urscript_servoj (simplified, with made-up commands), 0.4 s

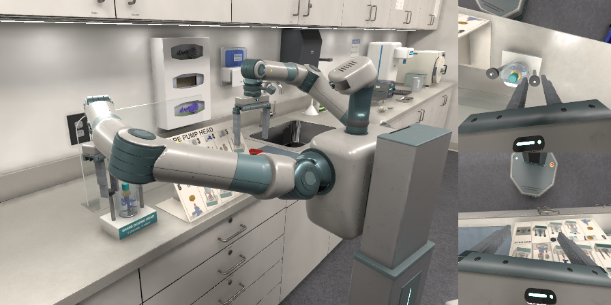R joints 116 6 -79 101 -62 98 -81, 435 79 235, 0 0 -100, 0 100 0, 128. L joints -23 109 30 92 108 -95 42, 494 607 152, 0 0 -100, -52 85 0, 37. Torso joints 636. Base. Camera -479 891 615, 75 -57 -34, -61 -79 0
right: servoj([2.0205, 0.1111, -1.3740, 1.7586, -1.0817, 1.7097, -1.4140])
right: rq_move(0)
left: servoj([-0.3950, 1.9048, 0.5199, 1.6022, 1.8825, -1.6602, 0.7404])
left: rq_move(182)
set_torso([0.636])
set_base([0.000, 0.000, 0.0000])

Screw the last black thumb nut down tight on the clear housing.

right: servoj([2.0217, 0.1108, -1.3731, 1.7571, -1.0806, 1.7108, -1.4146])
left: servoj([-0.3352, 1.9427, 0.4131, 1.6007, 1.9257, -1.6097, 1.8096])
set_base([0.000, 0.000, 0.0002])
